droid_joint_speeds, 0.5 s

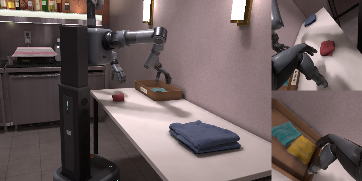R joints 63 96 -100 130 26 -56 109, 492 -347 945, -1 0 -100, 88 -48 -1, 86, tips 16 -4 124, 28 98 125, 6 97 125, -17 97 121. L joints 27 45 -57 137 60 -70 -22, 315 -17 934, 1 3 -100, 21 98 3, 96, tips 17 13 122, 29 -106 123, 6 -107 125, -18 -107 121. Torso joints 728. Base. Camera -1183 -1324 1367, 78 58 -25, 60 -80 4

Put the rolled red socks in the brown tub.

[0.00, 0.00, 0.00, 0.00, 0.00, 0.00, 0.00, 0.11, 0.000, 0.000, 0.000, 0.000, 0.000, 0.000, 0.000, 0.000, 0.000, 0.000, 0.000, 0.000, 0.18, -0.34, -0.33, -0.20, 0.03, -0.08, -0.27, 0.00, 0.000, 0.000, 0.000, 0.000, 0.000, 0.000, 0.000, 0.000, 0.000, 0.000, 0.000, 0.000, 0.000, 0.000, 0.000, 0.000]
